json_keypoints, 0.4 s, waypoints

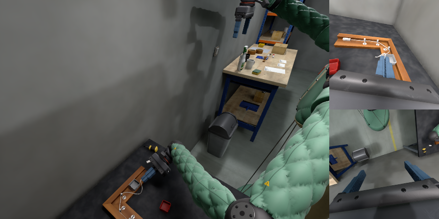R 543 38 617, 0 0 -100, 0 100 0, 110. L 584 716 63, 16 92 -36, 99 -17 0, 1. Camera 218 977 789, 54 -60 -58, -74 -67 0
{"right": {"points": [543.5, 37.9, 736.9, 543.2, -27.4, 617.1, 543.2, 102.6, 616.8]}, "left": {"points": [564.4, 605.8, 106.5, 594.1, 714.2, 63.2, 573.2, 717.9, 63.1]}}

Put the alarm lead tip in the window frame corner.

{"right": {"points": [542.9, 38.1, 737.1, 542.6, -27.2, 617.3, 542.7, 102.8, 617.0]}, "left": {"points": [621.8, 647.3, 109.1, 626.8, 753.7, 53.0, 606.9, 752.7, 52.8]}}
